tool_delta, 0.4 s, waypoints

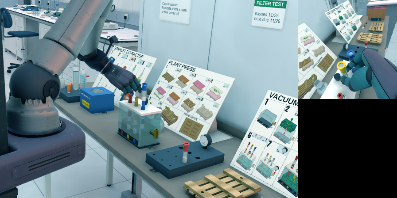R -22 350 1261, 51 71 48, 68 2 -74, 2, tips 16 34 124, 16 59 125, 7 45 63, -10 43 55, -22 42 50. Base. Camera 1340, 2 29 96, 100 -7 0

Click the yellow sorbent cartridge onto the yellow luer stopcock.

R493499505500504500498t502517494i503484494m500500500r500500500l500500500 B500500500
